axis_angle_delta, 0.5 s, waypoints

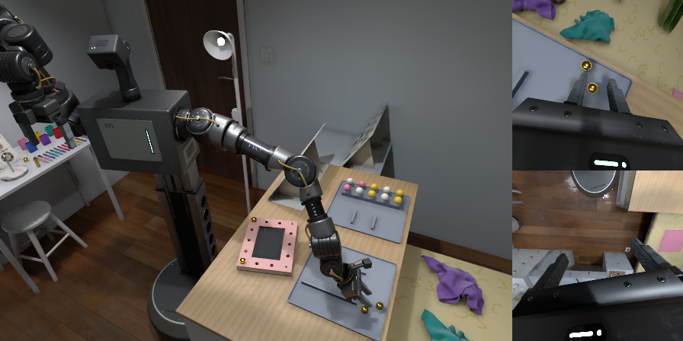R 383 -50 672, 0 0 -100, 0 100 0, 110. L 324 859 85, 1 64 -77, 100 -2 0, 36. Base. Camera 1014 683 1100, -78 -20 -59, -21 98 -6

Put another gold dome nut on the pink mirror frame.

right position: 0.0 -0.1 -0.1
left position: -0.2 -0.2 -6.3; rotation: 0.61 0.38 0.69 0.7
base: 0.0 0.0 0.0
